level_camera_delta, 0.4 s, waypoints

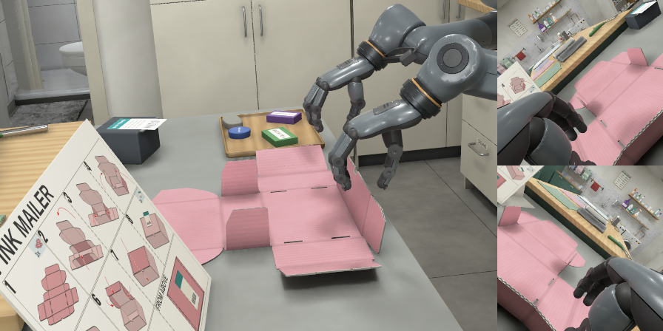R 133 431 1361, -17 98 -2, -98 -17 -12, 40, tips 17 18 123, 26 75 124, 6 75 124, -15 76 121. L 148 421 1052, -15 99 0, 98 15 -8, 40, tips 17 -19 124, 26 -75 125, 6 -75 125, -15 -76 121. Base. Camera 1321, -2 35 94, 100 7 0

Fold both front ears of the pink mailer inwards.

R501500502500500500499t501500500i500500500m500500500r500501500 L511502493500489502499t500500500i500500500m500500500r500500500 B500500500
